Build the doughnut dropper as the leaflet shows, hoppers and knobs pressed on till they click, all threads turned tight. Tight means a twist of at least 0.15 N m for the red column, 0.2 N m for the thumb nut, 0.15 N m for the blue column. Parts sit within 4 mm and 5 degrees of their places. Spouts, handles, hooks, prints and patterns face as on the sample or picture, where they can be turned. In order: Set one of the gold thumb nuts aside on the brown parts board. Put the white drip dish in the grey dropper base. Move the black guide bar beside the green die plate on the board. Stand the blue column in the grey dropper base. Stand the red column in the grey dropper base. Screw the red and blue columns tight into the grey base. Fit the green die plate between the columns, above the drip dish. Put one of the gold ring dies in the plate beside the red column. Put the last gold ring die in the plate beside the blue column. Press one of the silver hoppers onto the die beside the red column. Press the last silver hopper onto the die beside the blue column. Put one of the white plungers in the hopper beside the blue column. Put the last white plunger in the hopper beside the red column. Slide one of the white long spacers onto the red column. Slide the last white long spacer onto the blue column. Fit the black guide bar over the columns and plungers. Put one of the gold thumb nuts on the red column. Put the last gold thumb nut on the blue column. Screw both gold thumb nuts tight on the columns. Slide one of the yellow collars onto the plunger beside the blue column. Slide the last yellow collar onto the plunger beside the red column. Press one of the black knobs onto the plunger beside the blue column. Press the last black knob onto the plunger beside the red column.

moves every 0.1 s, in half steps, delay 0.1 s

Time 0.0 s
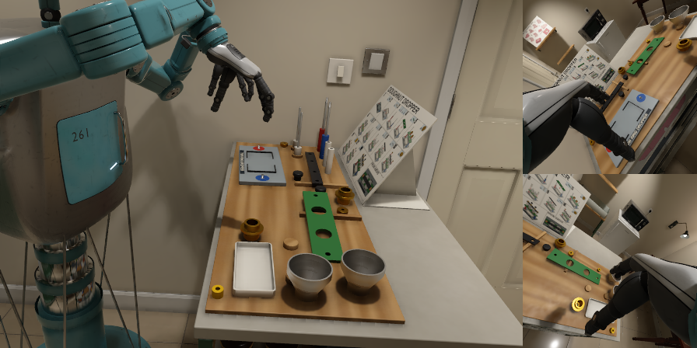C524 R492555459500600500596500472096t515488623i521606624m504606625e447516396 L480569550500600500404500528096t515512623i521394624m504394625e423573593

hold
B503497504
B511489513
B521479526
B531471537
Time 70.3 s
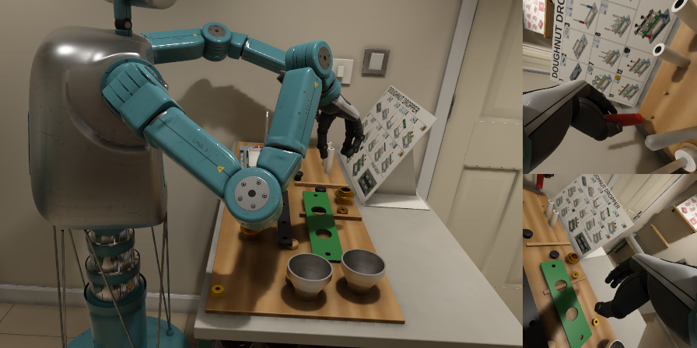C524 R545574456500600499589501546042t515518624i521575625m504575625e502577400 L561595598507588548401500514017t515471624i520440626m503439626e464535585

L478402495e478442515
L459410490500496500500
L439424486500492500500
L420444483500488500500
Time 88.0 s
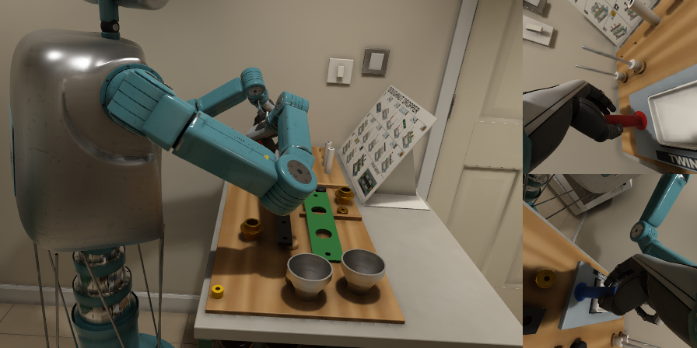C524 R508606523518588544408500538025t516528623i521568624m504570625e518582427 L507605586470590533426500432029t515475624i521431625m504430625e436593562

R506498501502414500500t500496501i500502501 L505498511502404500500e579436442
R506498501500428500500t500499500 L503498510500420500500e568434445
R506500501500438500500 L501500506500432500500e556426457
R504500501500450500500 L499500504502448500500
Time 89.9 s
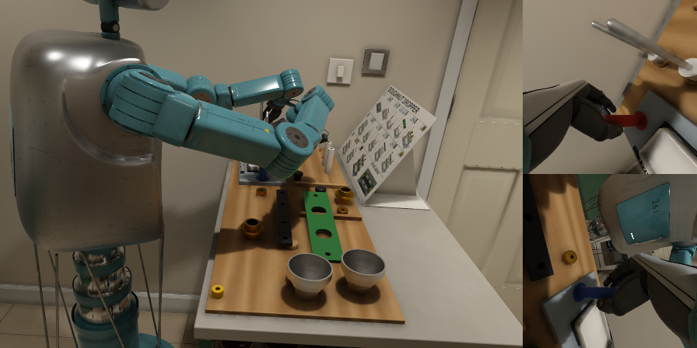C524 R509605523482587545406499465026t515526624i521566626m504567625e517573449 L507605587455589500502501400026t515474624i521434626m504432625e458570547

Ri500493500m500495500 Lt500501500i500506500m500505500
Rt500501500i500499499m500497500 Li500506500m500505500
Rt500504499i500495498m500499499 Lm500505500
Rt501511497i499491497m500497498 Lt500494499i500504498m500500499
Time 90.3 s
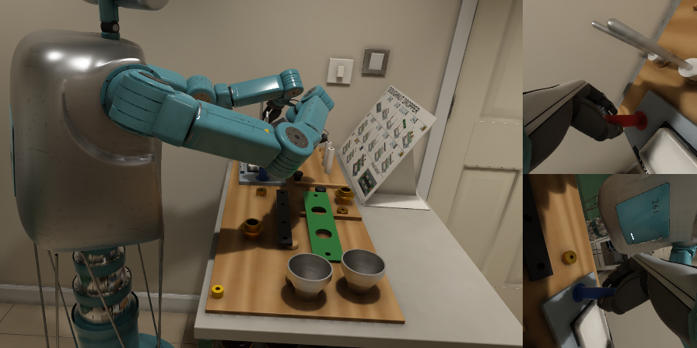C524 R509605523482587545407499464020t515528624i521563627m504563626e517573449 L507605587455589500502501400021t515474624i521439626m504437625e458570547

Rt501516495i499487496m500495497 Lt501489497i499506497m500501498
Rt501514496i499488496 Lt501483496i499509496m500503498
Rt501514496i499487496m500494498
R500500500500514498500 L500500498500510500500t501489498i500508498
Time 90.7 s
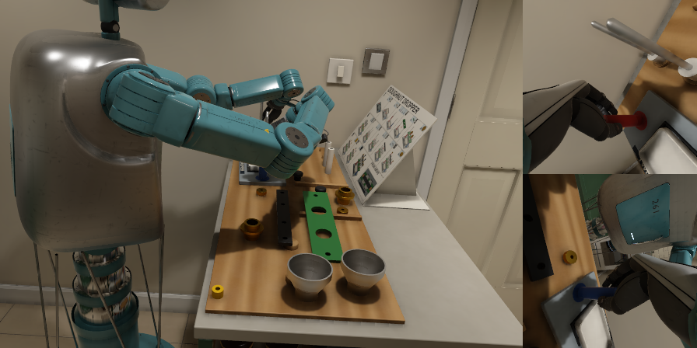C524 R509605523482587545407499465018t515530624i521562626m504563625e517573449 L507605587455589500502501400017t515471624i521441625m504437625e458570547

R496500499498550498500i499488496 L500500498500534500500t501491498
R494500499500582500500 L499500496500554500500e456574524
R492502501500598500500 L499500494500566500500t500490497e443568545
R492502503500606498500 L497500492500574500500t500488497i499508497e436558556
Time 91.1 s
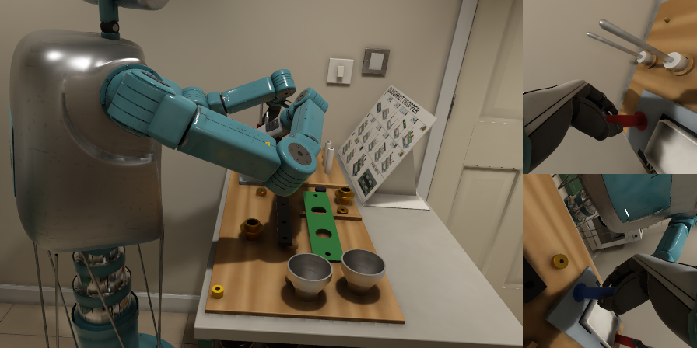C524 R508606523507588547401500515018t515530624i521562626m504563625e518579433 L507605587458589515467501405017t516472624i522442626m504438625e450583552

R493502505500606498500 L495502491500576502500t500486496i499509496m501504498e435552550
R495502505502604500500e488528468 L495502493500576502500t500485496m501505498e437546544
R495502507502604500500 L495502495500576500500
R497502510502608500500 L493500495500574500500
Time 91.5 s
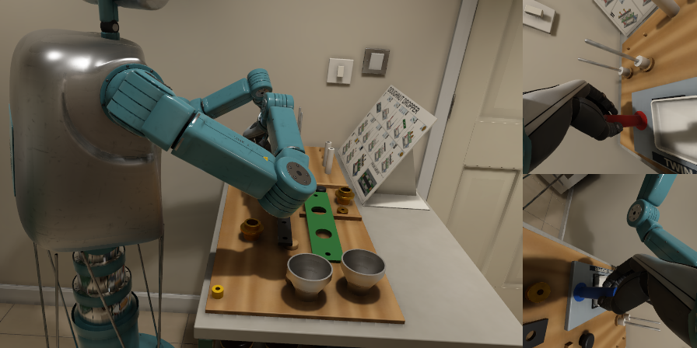C524 R507606524535588532432501573018t515530624i521562626m504563625e517583425 L507605586470589534426501432017t516471624i522442625m504438625e440591560

R501500510502610498500 L492500497500574502500
R503500510500610498500 L492502499500576502500
R505500511500610498500 L492502501498576500500
R507500509500604498500 L492500501498572500500
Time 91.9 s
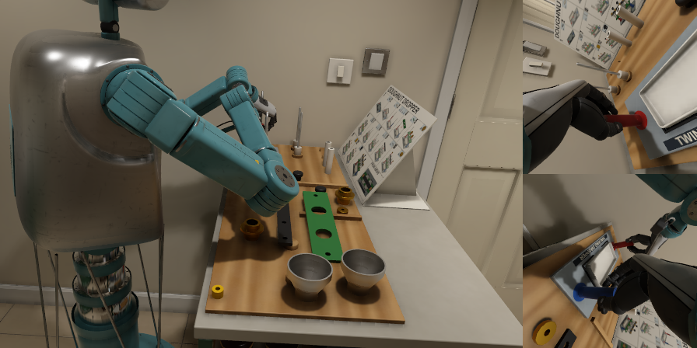C524 R507606525548588497505501600018t516530624i521562626m504563625e511590438 L506605585492589545402501482017t516471624i522441625m504438625e426596568

R505500505500578498500 L494500501500556500500
R506500501500552498500 L495500503500540500500
R504500503500538498500e493480535 L497500504500532500500
R501500504500534500500e540418530 L497500504498532500500
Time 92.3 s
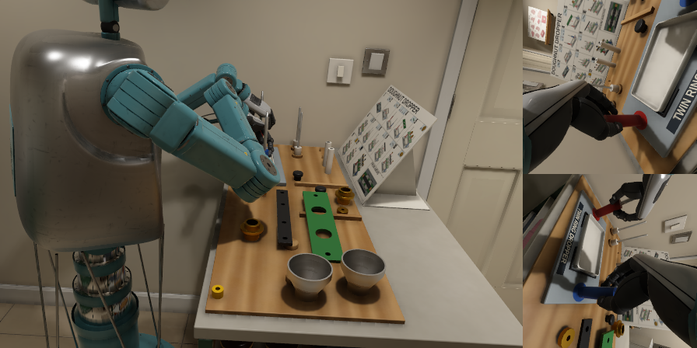C524 R507606525539588472557500582018t516530624i521562626m504563625e502590457 L505605585511589545403500523017t516471624i522441625m504438625e415596576

R504500503498538500500e566360535 L497500504498536500500
R508500501498558502500e545336557 L495500503500548500500
R510500501500576502500e504352571 L493502505500560500500
R512500500500592500500e470382575 L495502507500568500500
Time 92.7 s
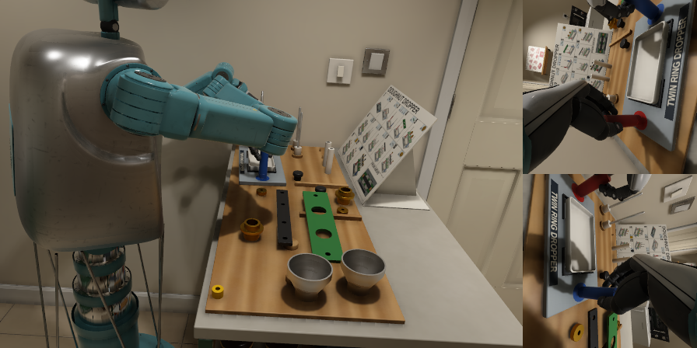C524 R508606526525587458585501553018t515529624i521562626m504562625e510560469 L504605585526589538417500555017t516471624i522442625m504438625e410593581

R512500498500604500500e446412573 L495500509500572500500
R512500498500606500500e434442568 L495502509500572502500t499486496i499509497
R513500496500602500500e431466559 L497502510500570502500
R507500495500570500500e450484538 L499500508500548500500
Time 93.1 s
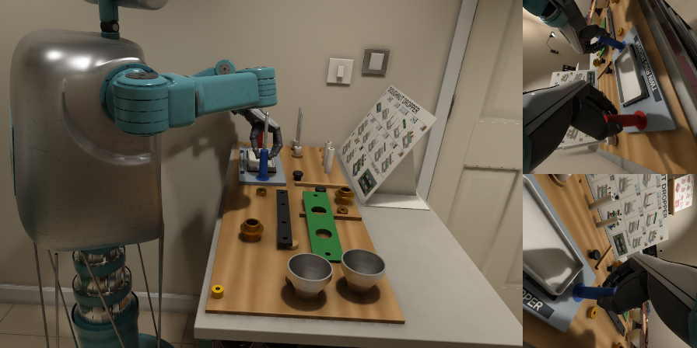C524 R509606526495587451599500489018t516529624i521561626m504562625e500547480 L503605585540589523450500587017t516471624i521441625m504438625e410588584

Rt499515496m501497499 L501500504498520500500
R500500498500504502500
hold
R498500498t499516495
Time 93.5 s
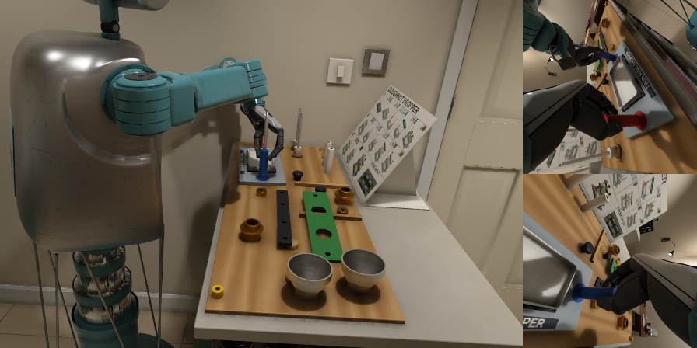C524 R509606526484587454594500467018t516528624i521561625m505562625e493546485 L503605586543589515465501593017t516471624i521441625m504438625e414585585

R500500500500500500500
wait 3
Rt499515496i499490497 Li499508497
R500500498t499507498i500495498m500498499 L506500503t499494498i500504499m500503499
R500500498499496504500t500499500i500501500m500501500 L507500505500496500500t500501500i500499500m500499500
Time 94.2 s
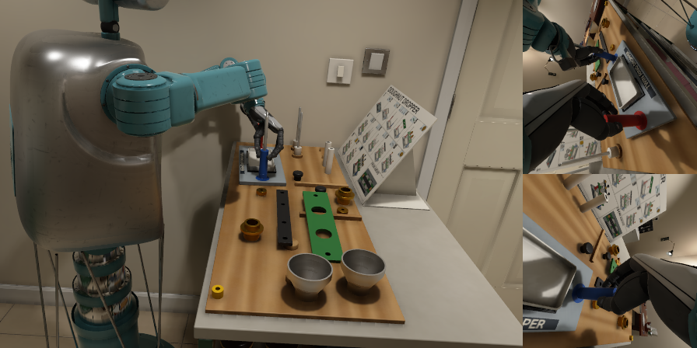C524 R509606526485587454594499466018t515528624i521561626m505562625e493546485 L503605586543589516464501593017t516471624i521441625m504438625e414585585

R498500498499488504500 L507502505502490500500
R496502497500476502500t500499500i500502500m500502500 L508502503502480500500t499502500i500499500m500498500
R494504499499444504500t499499500i500502500m500503500e543504469 L508502501500456500500t499502500i500499500m500498500
R490504501499410504500t499498500i500504500m500504500e564520448 L506500499500434500500t499503500i500498500m500496500
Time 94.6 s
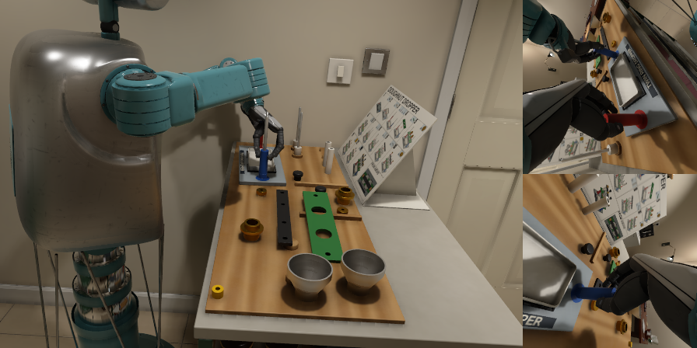C524 R509605525488587453597499474022t516526625i522562626m505563625e495544484 L504605586541589519458500591021t516473624i522438626m504436625e413586585

R488504500501392504500t499495500i500509500m500507500e571530435 L506500497500422500500t499506500i499491499m500493500
R488502498502388502500t499494499e571520425 L507500495500418500500t499504500i499490499
R488500496500386502500t499497500e565498422 L507500495498418498500i499490499
R489500494500386502500t500501500e562486412 L508500497500418498500i500497500
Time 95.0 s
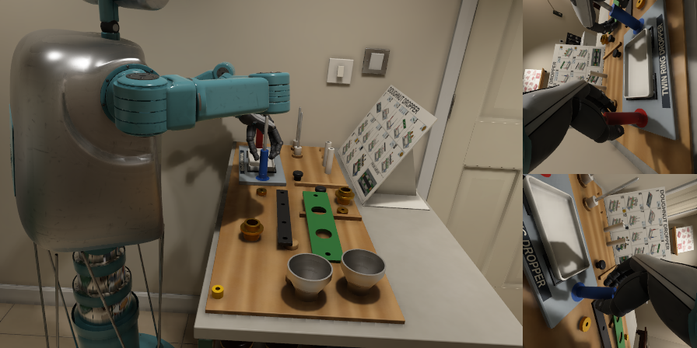C524 R509606525522587457589500545033t515521624i522570625m505569625e509548471 L505605586525589538418500557032t515478624i521431625m504430625e410591583

R491500491500388502500 L508500497500418500500
R493502489500388502500t500502500 L508500497500418500500i500502501
R496502487500388502500 L508500501500418500500
R498502488500390502500e532474383 L508498503500420500500i500501500
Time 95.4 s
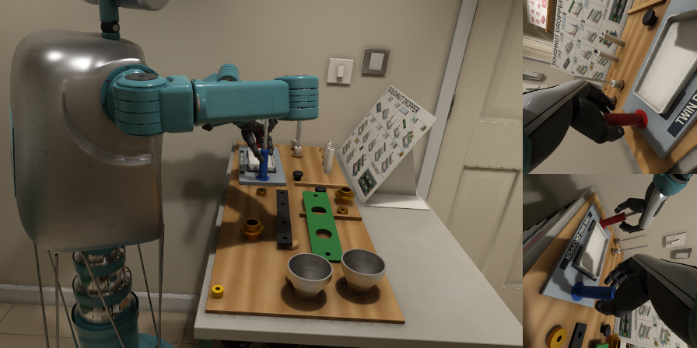C524 R508606525548587492515501599034t515522624i522572625m505571625e524544444 L505605586497589545400501492035t515478624i521428625m504429625e422595573

R499502490500400502500e516462409 L506500503500428500500
R501502492499410504500 L506500503502436500500
R501502494499422504500 L504500503502444502500
R505500497501446504500 L502500502500460502500
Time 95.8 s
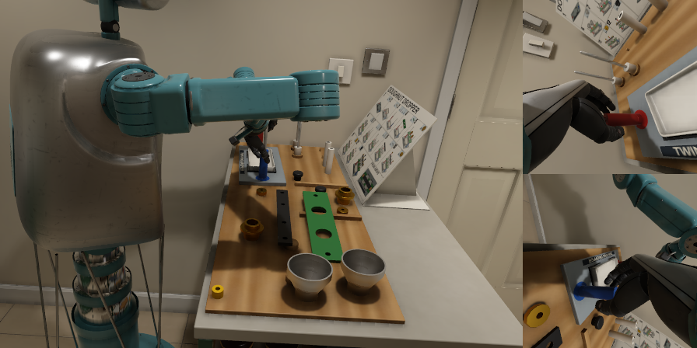C524 R507606524541588525446501584034t515522624i522572625m505571625e526534430 L506605586476589538417501444035t515478624i521429625m504429625e434592565

R506498499500464502500e483432520 L502500502500474500500e516494488
R506498501500474500500 L502500502500480500500
R506498503500476500500e503508496 L502500500500480500500
R504500501500474500500 L502500500500480500500e516494484
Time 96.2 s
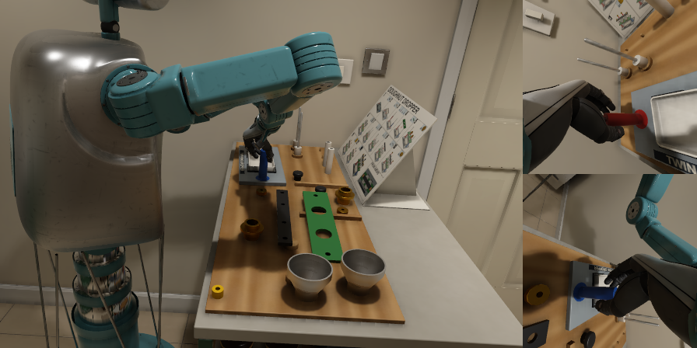C524 R508606524532588536426500567034t515522624i522572625m505571625e524526431 L506605586468589532431500428035t515478624i521429625m504429625e439590562

R501502496500472500500 L502500500500482500500
R503502496500472500500 L502502502500482500500
R504498501500468500500 L501498504502478500500
R504502499498446500500 L502500502500462500500
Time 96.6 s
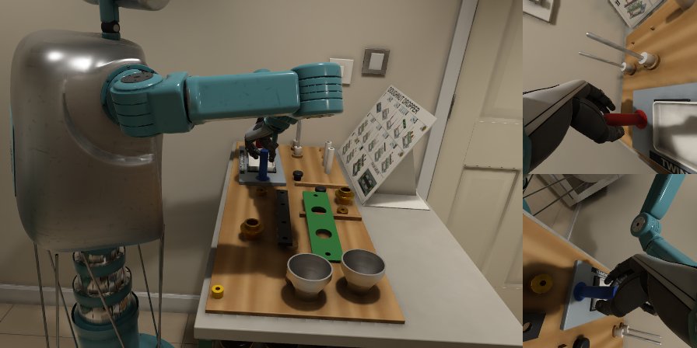C524 R508606524524588541414500550034t515522624i522572625m505571625e527540427 L506605586464589527442501419035t515478624i521429625m504429625e443588559

R508502497500422500500 L503498506500444500500e549468450
R510502497502408500500 L503500508500434500500e560458431
R508500499502402500500 L501502506500432500500e560436442
R506500501500414500500 L499500504500440500500
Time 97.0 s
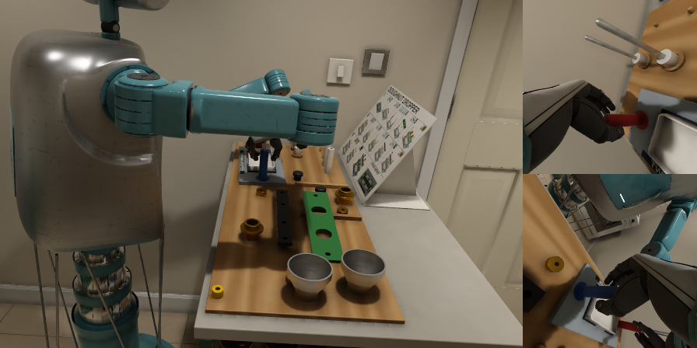C524 R509606523502588548400500504034t515522624i522572625m505571625e526551433 L506605587457589512474500403035t515478624i521429625m504429625e451582550

R502500502498450500500 L500500500500466500500
hold
hold
R502500498500500498500
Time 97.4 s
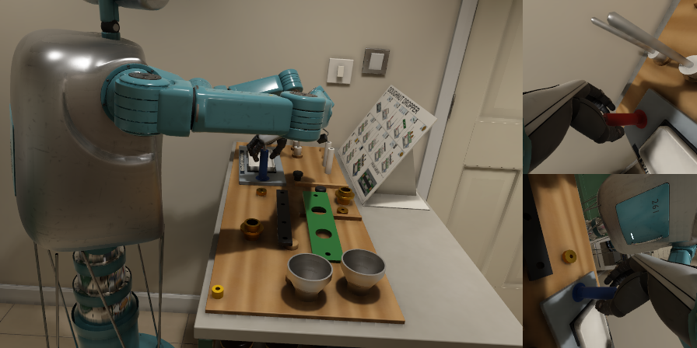C524 R508606524482587545407499464034t515522624i522572625m505571625e523553447 L506605587455589499502500400035t515478624i521429625m504429625e458571546

hold
hold
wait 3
R498500500
hold
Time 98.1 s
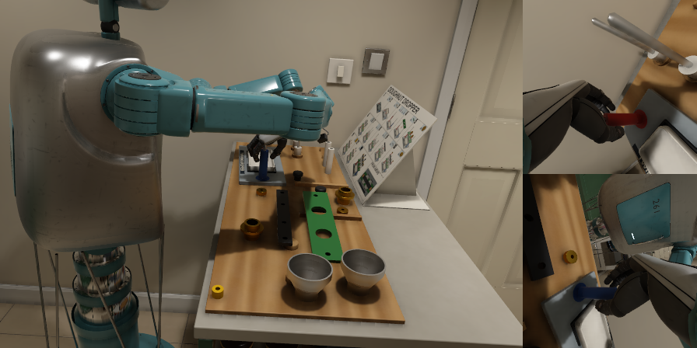C524 R509606523482588545407500464034t515522624i522572625m505571625e523553447 L506605587455589499502500400035t515478624i521429625m504429625e458572546

hold
Rt500501500i499499500m500499500 Lt500499500m500501500
Rt500505500i499495500m500495500 Lt500495500i500504500m500505500
hold
Ri500495500m500495500 Li500504500m500505500
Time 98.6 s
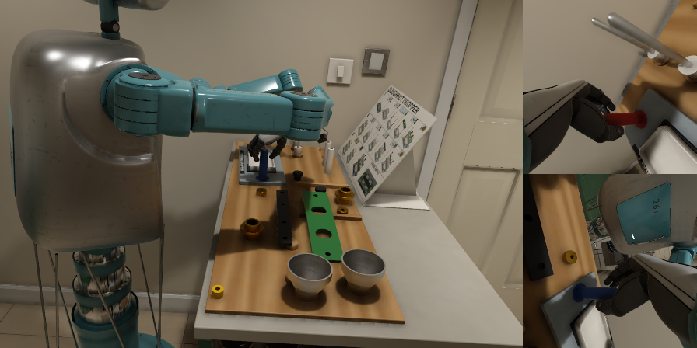C524 R508606523482588545407500464027t515526624i521568626m505567625e523553446 L506605587455589499502500400028t515475624i521431625m504432625e458572547

Rt500504500i500494500m500495500 Lt500496500i500504500m500505500
Rt500504500i500495500m499495500 Lt500496500i500504500m500505500
Rt500504500i500494500m499495500 Lt500496500i500504500m500505500
Rt500501500i500498500m500499500 Lt500501500i500504500m500501500
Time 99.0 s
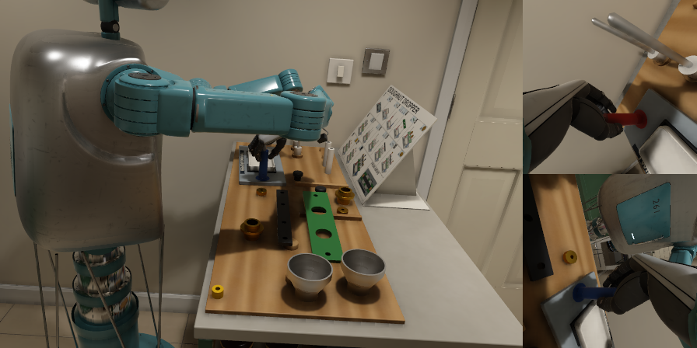C524 R509606523482588545407500464021t516528625i521564626m504563626e523553446 L506605587455589499502500400021t515472624i521435625m504436625e458572547

Rt500507498i500495498m500498498 Li500505500
Rt501513496i500492497m501497498 Lt500495499i500502499m500502499
Rt501516496i500491497m500495498 Lt501488497i499505498m500505498
Rt500510497i500493498m500496499 Lt501487497i499505498
L500500500i499506498
R498498500500510500500 L500500500500520500500
R498498500500524500500 L498500498502548500500e464570515
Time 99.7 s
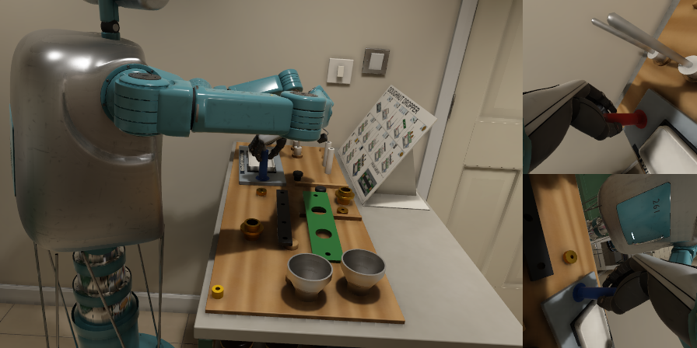C524 R509606523482588545407500464019t516529624i521562625m504563625e523553446 L506605587455589499502500400019t515471624i521437625m504437625e458572547

R498498500500532500500 L499498496502566500500t501488497i500507498m500505498e446578539
R498498500500538500500 L497500495500580502500t500486496i500508498e434570556
R496498499500546500500 L495502493500600502500t500484495m501505498
R496498501500552498500t501512497i499492498 L493502493500614502500
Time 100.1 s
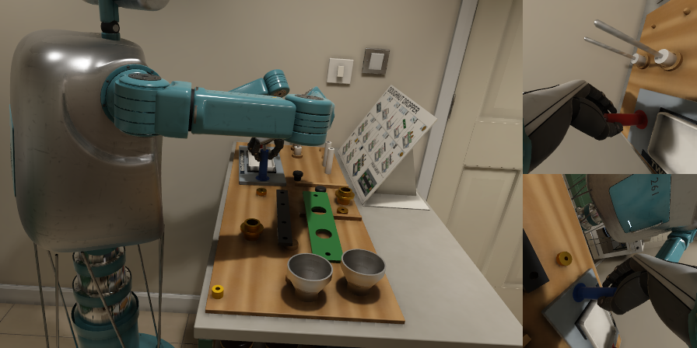C524 R508606523493588547401499486019t515529624i522562625m504563625e525552439 L506605587459589519458501409018t516471624i521438625m504438625e447586553

R496498501500556498500t501513496i499491497m501495498 L491502495500618500500e399546573
R498498502502556500500t501515496i499490497 L488502498500618500500m500505498e396524581
R497498504502552500500t501513497i499491497 L488502500500618502500
R497498504500546500500t501514496i499490497e502456484 L488502502500618502500
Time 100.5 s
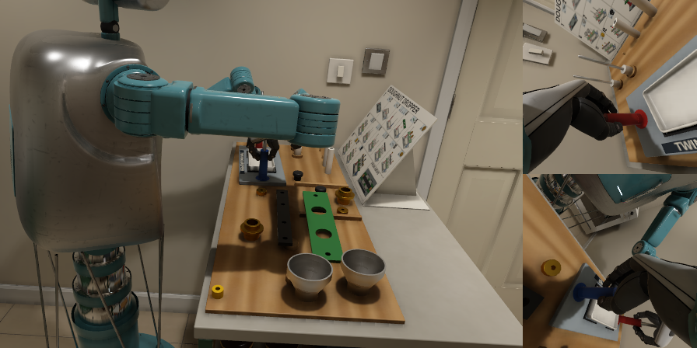C524 R508606523512588546403500525018t515529624i521562625m504563625e527549428 L505605586487589544404500472018t516471624i521438625m504438625e427597567

R499498504500540500500 L489502505498618502500
R500498502500536500500 L489502507498620500500
R500498502500534500500 L490502511498618500500t499485496i500508497e480458540
R500498502500524500500 L495500509498596500500
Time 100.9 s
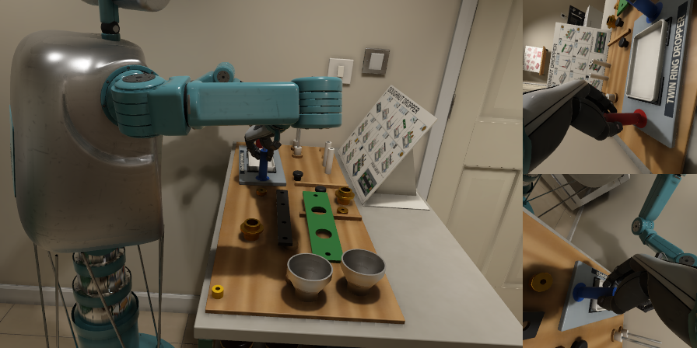C524 R508605524526588540416500554018t516530624i521562626m505563625e527540426 L504605586524589539417499555018t516470624i521438625m504438625e411593581

R502498502500512500500 L499500506498552498500
Rt500512497i499491497
Rt500513496i499490497
Rt501514496
